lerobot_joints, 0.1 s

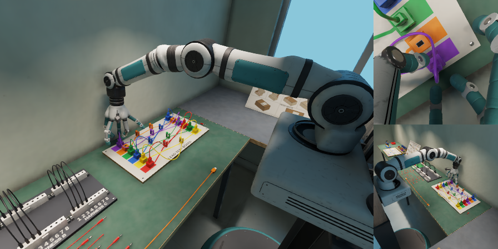R joints -2 78 39 9 67 3, 771 67 833, -8 14 -99, 99 -7 -9, 40, tips 0 -26 147, 74 -24 147, 17 23 147, -17 23 146, -112 -36 129. Torso joints 735. Base. Camera 162 532 1367, 41 -74 -54, -85 -52 7
{"j1.pos": -2.4, "j2.pos": 78.2, "j3.pos": 39.4, "j4.pos": 9.1, "j5.pos": 67.0, "j6.pos": 2.8, "grip.pos": 25, "thumb_x.pos": 0.0, "thumb_y.pos": -26.3, "thumb_z.pos": 146.7, "index_x.pos": 74.1, "index_y.pos": -23.9, "index_z.pos": 146.7, "middle_x.pos": 16.8, "middle_y.pos": 23.2, "middle_z.pos": 146.8, "ring_x.pos": -16.7, "ring_y.pos": 23.2, "ring_z.pos": 146.4, "little_x.pos": -111.6, "little_y.pos": -36.4, "little_z.pos": 129.2, "t1.pos": 735.1, "forward.pos": 0.0, "left.pos": 0.0, "turn_left.pos": 0.0}

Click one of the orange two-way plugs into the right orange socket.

{"j1.pos": -2.0, "j2.pos": 76.7, "j3.pos": 40.6, "j4.pos": 9.0, "j5.pos": 67.4, "j6.pos": 2.6, "grip.pos": 25, "thumb_x.pos": 0.0, "thumb_y.pos": -26.3, "thumb_z.pos": 146.8, "index_x.pos": 73.9, "index_y.pos": -23.9, "index_z.pos": 146.9, "middle_x.pos": 17.1, "middle_y.pos": 23.5, "middle_z.pos": 146.9, "ring_x.pos": -16.7, "ring_y.pos": 23.4, "ring_z.pos": 146.4, "little_x.pos": -111.1, "little_y.pos": -36.2, "little_z.pos": 129.6, "t1.pos": 735.2, "forward.pos": 0.0, "left.pos": 0.0, "turn_left.pos": 0.0}
